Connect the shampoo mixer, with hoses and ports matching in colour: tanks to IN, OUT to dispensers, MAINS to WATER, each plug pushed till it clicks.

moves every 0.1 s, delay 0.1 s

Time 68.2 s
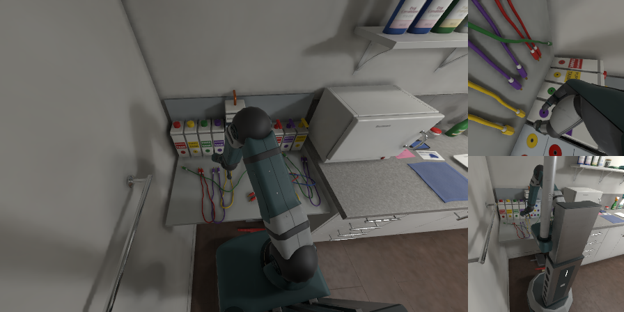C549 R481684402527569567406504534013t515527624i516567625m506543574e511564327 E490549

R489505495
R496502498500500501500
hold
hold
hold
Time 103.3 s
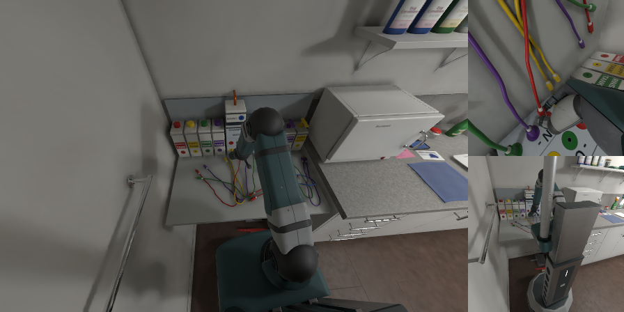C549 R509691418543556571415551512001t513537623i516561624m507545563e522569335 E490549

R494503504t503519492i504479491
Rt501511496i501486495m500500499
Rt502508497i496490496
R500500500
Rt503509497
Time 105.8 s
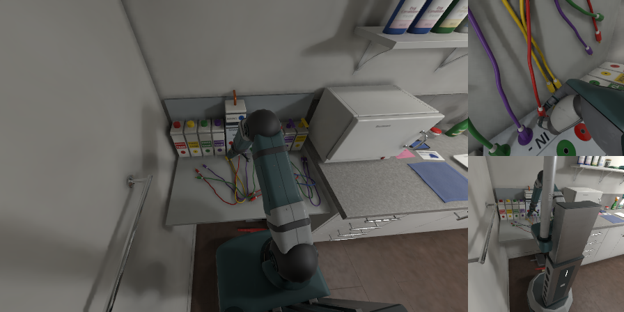C549 R507692421542557570419559501002t513536623i516561624m507545563e521571336 E490549

R500500503
R500499504
hold
Rt500512496i503486495
R499500502500500500500t500516495i503483494
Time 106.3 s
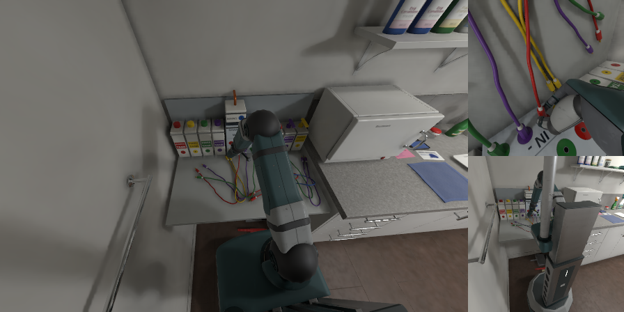C549 R507691422542557570419559501002t514536623i516561624m507545563e521572337 E490549

Rt500518493i503480492
Rt501521492i503478491
Rt501524490i503475489
Rt502525489i503474488
Ri500476488
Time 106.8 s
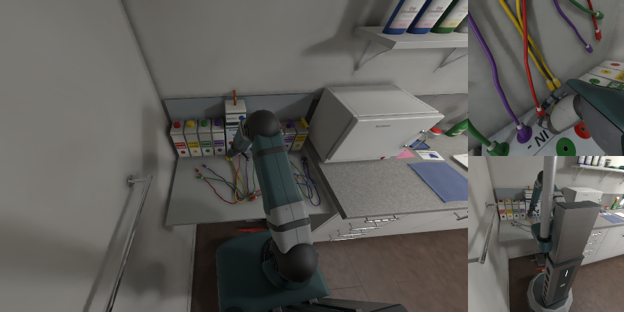C549 R507691423542557570419559501001t514536623i521559625m507545563e521572337 E490549

hold
hold
hold
R499500503
R499501504
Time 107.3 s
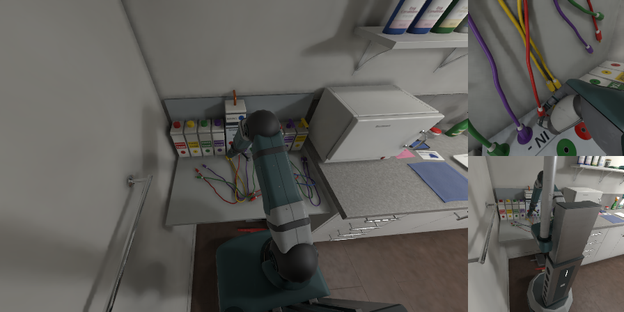C549 R507692422542558570419559501001t513536623i516560624m507545563e521572337 E490549

R498501504
R498501504
R498501504
R498501505
R498501505
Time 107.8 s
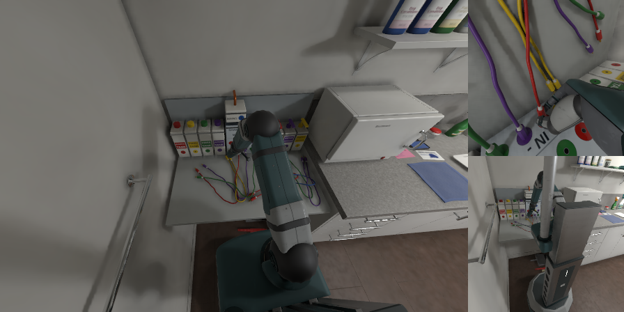C549 R507692423542558570419559501001t514536623i516560624m507545563e520572338 E490549

R499501506
R499501505
R499500504
R499500503t500526488
hold
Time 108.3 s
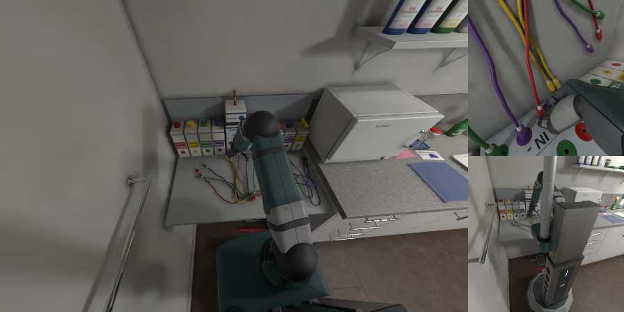C549 R507692423542558570419559500001t515536623i516560624m507545563e520573338 E490549

hold
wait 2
R499499504t501531485i506470485
R500497504t501532484i506469484
R500497505
R501498507
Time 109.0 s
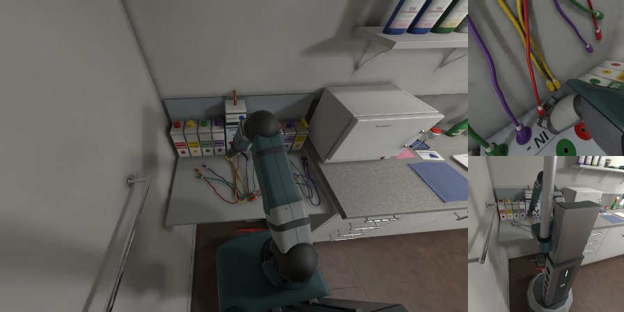C549 R507691423542558570419559501001t514536623i516560624m507545563e521572337 E490549

R501499507t502532484
R500498507
R499499505
R499499504
hold
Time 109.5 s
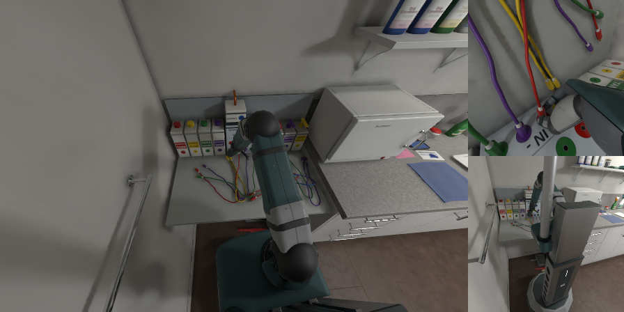C549 R507691424542558570419559500001t513536623i517560624m507545563e521573338 E490549

R499499504
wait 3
R500499502t501517493i502483493
R500499500t500501500i500499500
R500499499t500498500i500502500
Rt500497500i500502500
R500500496499499499500
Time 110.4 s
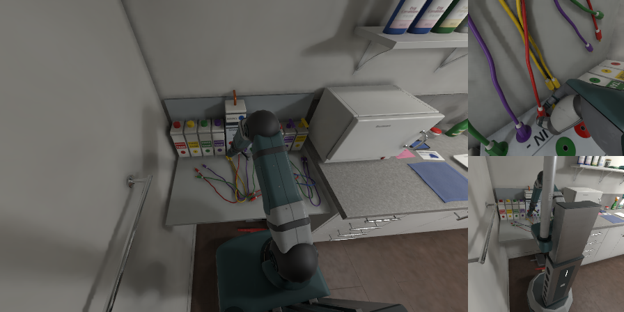C549 R507691423542557570419559501005t513534623i516563625m507545563e521572337 E490549

R500501492499497498500
R500501489498496497500
R500500489498497498500i501499500
R499500489498497498500
R499500490499497498500
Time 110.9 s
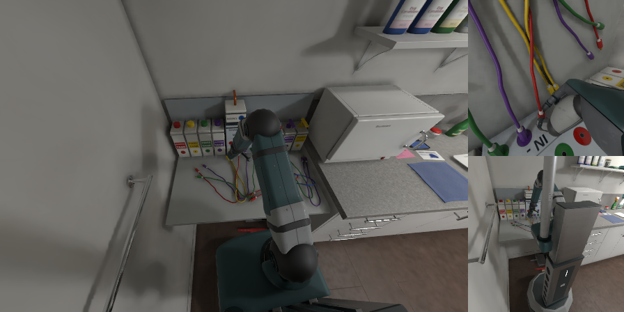C549 R507691419541558571421561495006t513533623i517563625m507545563e521571336 E490549

R500500494499498498500t501497500m500499502
Rt501496501i499500500m500499505
Ri498501500m500500506
R500500500500500500500t501498501i498502500m499500506
Rt501499501m499500503
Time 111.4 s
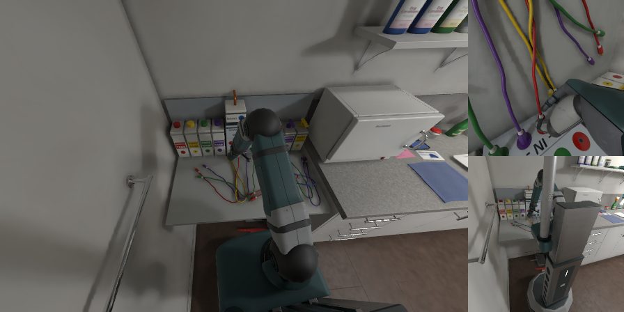C549 R507691417540558571423563492009t514530624i516563625m507544568e520569335 E490549

Rm500500502
Rm500500502
hold
Rm500500502
R500501499m500500502
R500503499t501505500i500497501m500500503
hold
Rt500505500i500496500
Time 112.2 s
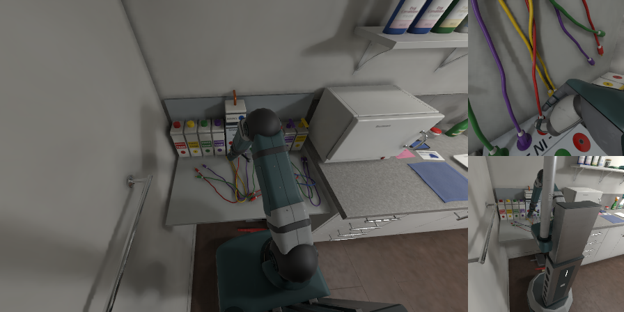C549 R507692417540558571422563492009t515530624i515565625m506544573e520570335 E490549

Rt500505500i501493500
Rt500504500
Rt500504500i501495500
Rt501511497i502490497m500500499
Rt502521492i503480492m500500497
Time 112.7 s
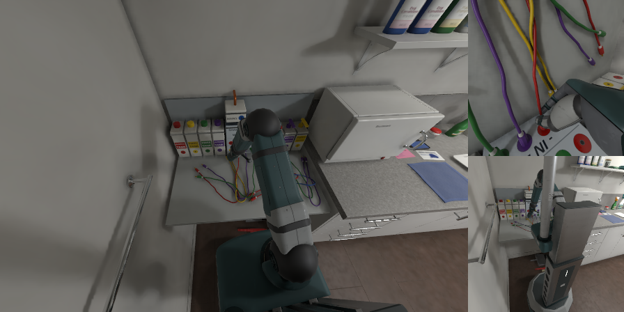C549 R507692417540558571422563492000t515536625i516557626m506544575e520570335 E490549

Rt500502500i500499500m500499500
R500500501t500501500
R500499503
R501498505
R501498506t500503499
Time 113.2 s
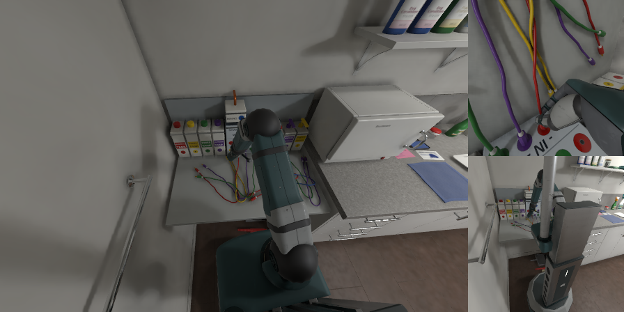C549 R507692417540558571423563492000t516537625i516557626m506543574e520570335 E490549

R501498506t499503499i500498499
R501498507i500497499
R501498508
R500497509501501500500t497502500i500495499
R500497510t497502499
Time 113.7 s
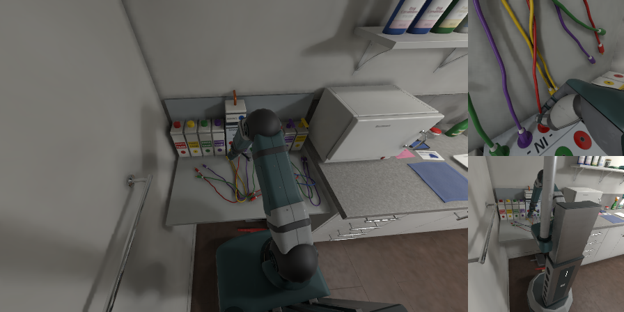C549 R507692419540558571423563492000t517538624i516558626m506543574e521570336 E490549

R501497511t496502499i500495498
R501498512i500495498
R501498513i500495498
R500497513t495504499
R500497511
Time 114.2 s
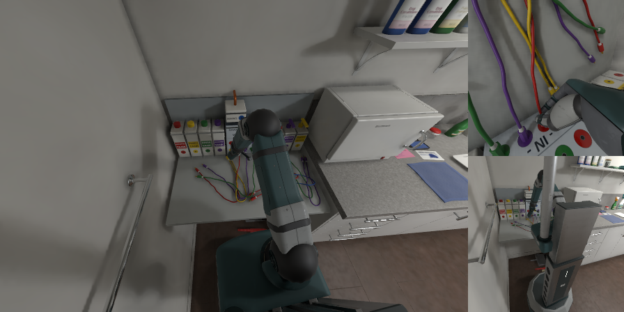C549 R507691420541559570423563492000t517537624i516557626m506543574e521571337 E490549

R499499505t497500499i500498499
R498501499t498495500i499504500
R498502497501499500500t499492500i499508500
R499501497t499492500i499509500
R500500497
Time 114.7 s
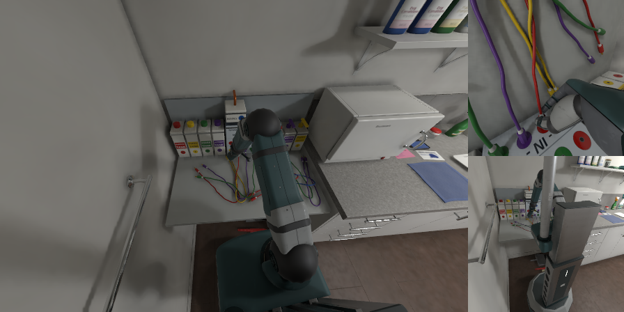C549 R507692418540558571423563492005t515532625i516562625m506543574e520570335 E490549

R501500497t500498500i500502500
hold
R500500499
hold
hold
hold
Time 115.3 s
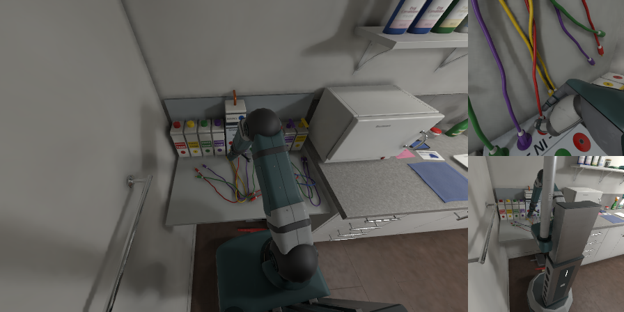C549 R507692417540558571423563492010t515528625i516565625m506543574e520569335 E490549

Rt500499500i500501500
R500500499
R498497498
R495493497500499500500
R493490495500498500500
R492489494
R495493496500499500500
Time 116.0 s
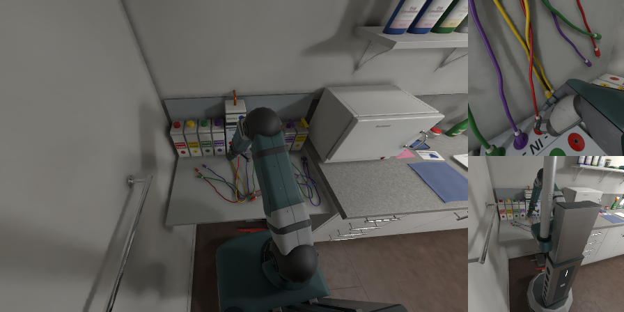C549 R505689415539558572423563491011t515528625i516566625m506543574e520567333 E490549

R498497499
hold
hold
hold
R502503501t500502500i500499500
R504506503500501500500t500501500
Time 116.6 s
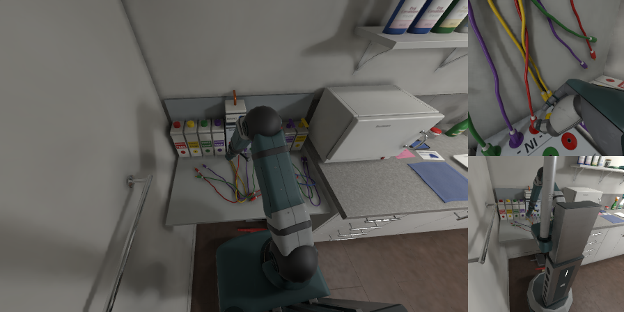C549 R504688415538558572423563490011t515528625i516566625m506543574e519566332 E490549

R505507504
R505507504500501500500
R505507504500501500500
R505507504
R503504503500501500500
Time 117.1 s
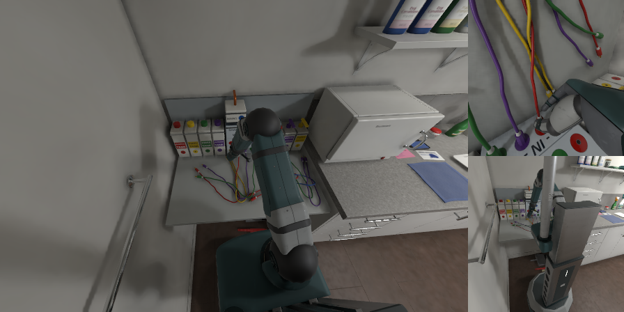C549 R506691417540558571423563492010t515529625i516565625m506543574e520569334 E490549

hold
hold
R500500499t500505500i500496500
hold
Rt500505500i500496500
Rt500505500i500495500
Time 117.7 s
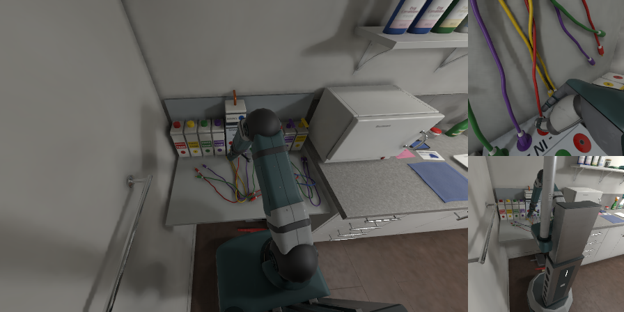C549 R507692417540558571423563492006t515532625i516562625m506543574e520570335 E490549

Rt500505500i500495500
Ri500495500
Rt501510497i502490497m500500499
Rt502522491i504480491m500500497
Rt501516494i502486494
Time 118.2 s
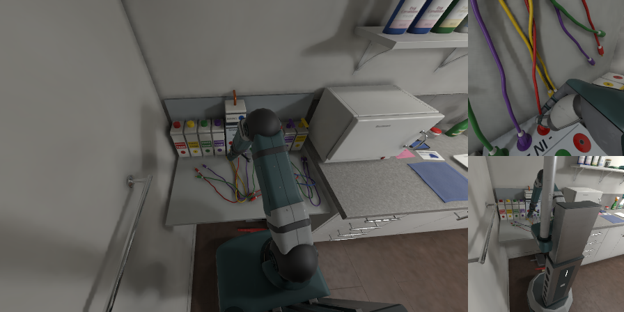C549 R507692417540558571423563492000t516537625i516556625m506543574e520570335 E490549

R500500502i501487495m500500497
R500499503t500517494i501484494m500500497
R501498505t501518493i503484493m500500497
R501498507m500500497
R501498508501501500500t501516494i503485494m500500497
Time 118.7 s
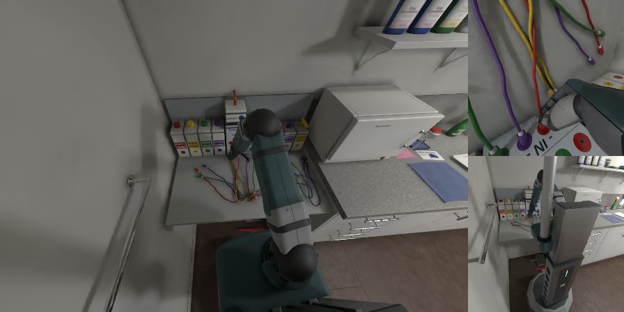C549 R507692417540558571423563492000t516538624i516555625m506543569e520570336 E490549

R500498509i502486495m500500497
R500498511t501518493i503483493m500500497
R500497512i502482493m500500497
R500497513i502483493
R500497514m500501498
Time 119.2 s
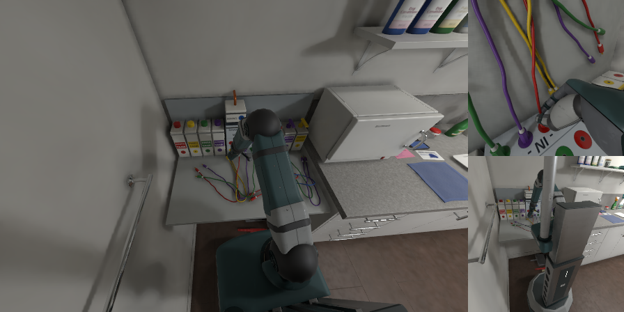C549 R507691419541559570423563492000t516538624i516556625m507543565e521570337 E490549

R500497516
R500497517
R500496517
hold
R500497516502501501500
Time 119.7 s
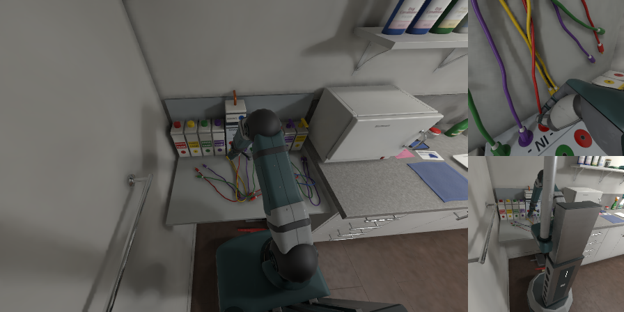C549 R508691420541559570423563492000t516538624i516556625m507544563e521570337 E490549

R500499516
R499499516
R498498516503499500500
R499497516
R500498512t501519493i503482493m500501500
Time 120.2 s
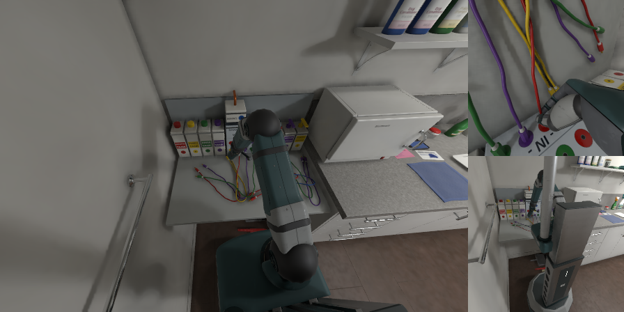C549 R507691420541559570422563493000t516538624i516556625m507544563e521571337 E490549

R500498505t500513495i502488495m500500502
R498501498502499500500t499500499i500500499m500500504
R498501497501499500500t499491500i499508500m500499509
R499501497t499490500i499510500
R500500496t499490501i499509501
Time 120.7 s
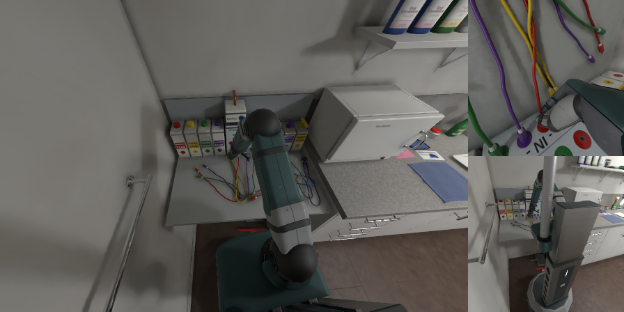C549 R507692418540558571423563492000t516536624i516558625m507544567e520570335 E490549

R501500496t500496501i500504501m500500503
Rt500499500
R500500499i500499500
hold
hold
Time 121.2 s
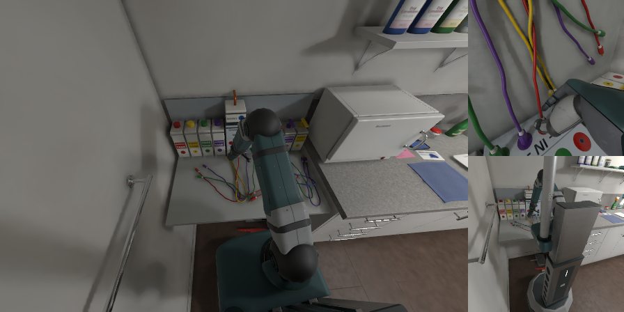C549 R507692417540558571423563492011t515528624i515566626m507544574e520570335 E490549

hold
Rt500499500i500501500
R500500499
R498497498
R495493497500499500500
R493490495500498500500
R492489494500498500500
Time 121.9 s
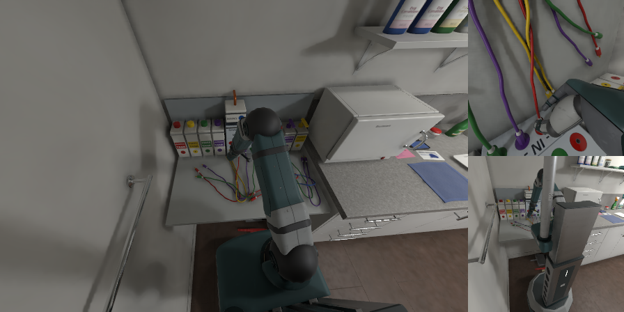C549 R505690416539558571423563492012t515527624i515566626m507544574e520568334 E490549

R495493496
R498497499
hold
hold
hold
R501495495498498498500t500504500i500495500
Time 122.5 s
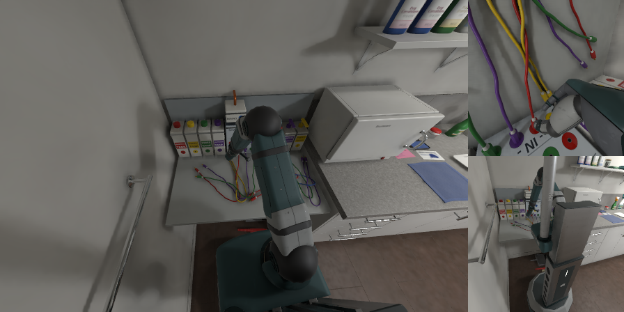C549 R504688415538558572423563491012t515527624i515566626m507544574e519566332 E490549

R502490489495496496500
R504489482488491492500t500504500i500494500
R506491477481486488500t500504500i500494500
R507495476477483486500
R506497477476482487500t500504500
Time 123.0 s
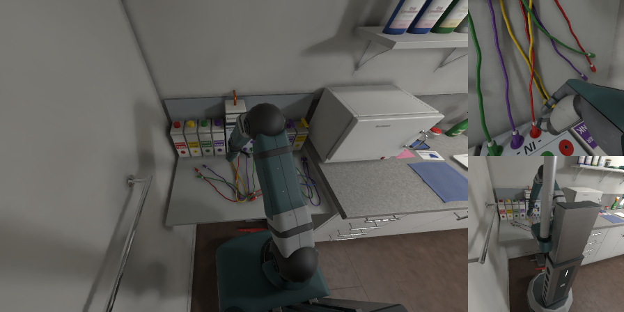C549 R505684408537565567432568472005t515532624i515560626m507544574e520562329 E490549

R506499477475481489500t500501500i500497499
R507500477474481490500t501508498i502491497m500500498
R507501478473481492500t500502500i500501500m499500500
R507502478473481494500
R507503478472482496500i499505501
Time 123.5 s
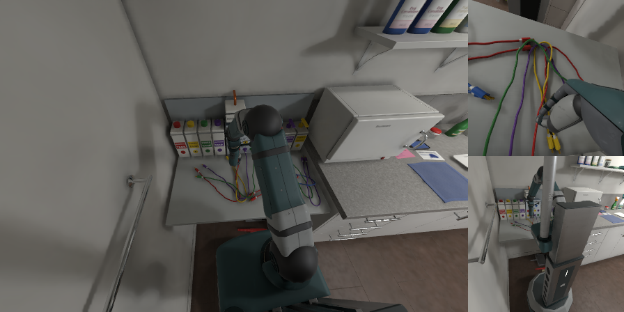C549 R509684394531585543466552422000t516538624i517554625m506544573e519567333 E490549

R507504478472483497500m500500501
R507506477472483499500
R507508478474485501500
R506510481481490501500
R505511487489495501500
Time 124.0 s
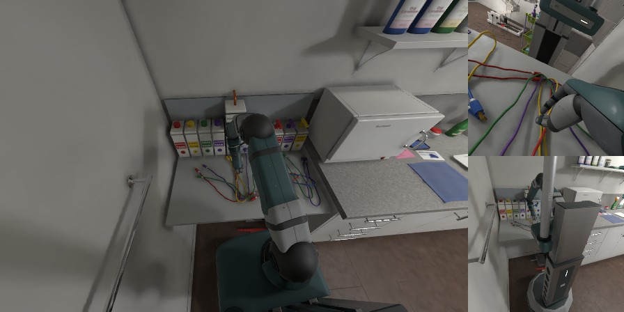C549 R512687382525596511492513401000t515537624i516557625m506544574e517577339 E490549

R503507493
R501502498499500500500
hold
R500500500
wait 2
R501504500
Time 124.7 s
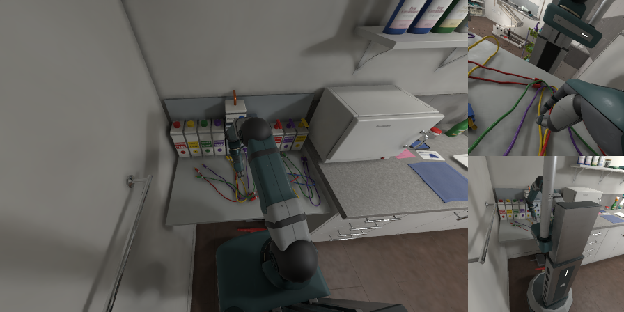C549 R513690378525597502496503400000t515537624i516557625m506544574e517581341 E490549

R502508500
R504513500500501500500
R505516501
R505518501500501500500
R504518500500501500500
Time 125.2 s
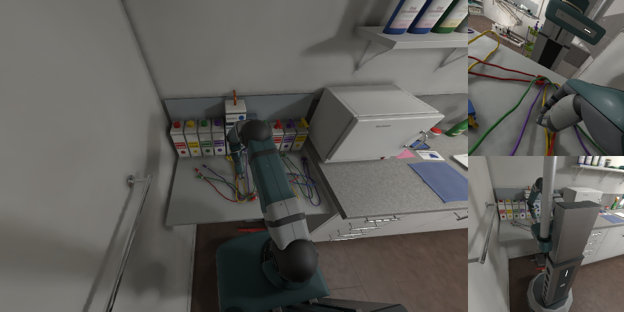C549 R515696378524597502495503400000t515537624i516557625m506544574e518584343 E490549

R503514500500501500500
R502510500
R495505500500499500500
R487503499500497500500
R477503498500494500500t499499500
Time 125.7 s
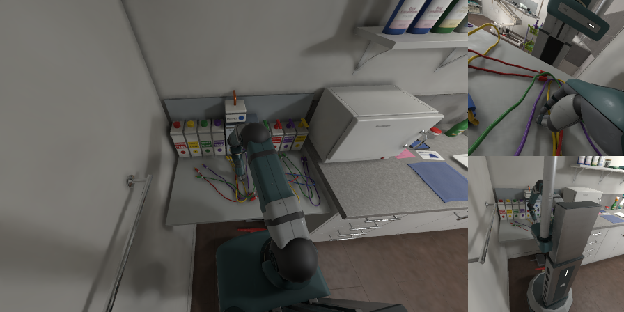C549 R515700379525597502495503400000t517537624i516556625m506544574e518589345 E490549

R470503497500493500500i499502501
R467503496500492500500
R467503497500492500500t497499501i499503502
R467503497500492500500t497499501i499504502
R468503497500492500500i499505502
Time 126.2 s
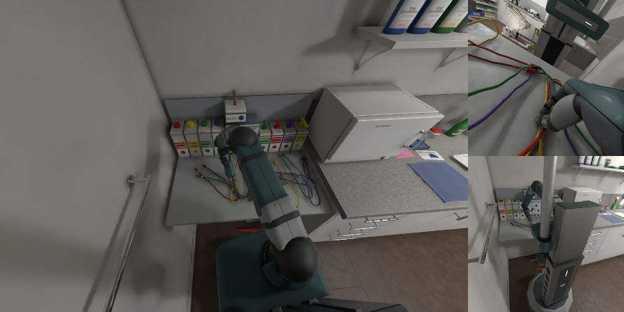C549 R499700377525597505508503400000t516537624i516554625m506544574e508590342 E490549

R475503498500494500500i499506501
R482503499500495500500t497499500i499506501
R491504499i499506501
R497503500t496499500i499506501
R501498500500500500500
